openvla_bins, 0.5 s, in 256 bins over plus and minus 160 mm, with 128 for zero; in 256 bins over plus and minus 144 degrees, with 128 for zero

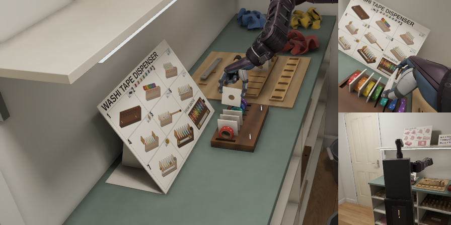R 193 -64 1305, -10 94 32, -93 -21 32, 38, tips 13 4 104, 13 71 106, 6 38 53, -8 35 47, -18 35 43. Base. Camera 785, -14 -84 -53

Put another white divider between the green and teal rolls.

132 155 144 128 128 128 73 128 128 128 128 128 128 128 128 128 128 128 128 128 128 128 128 128 128
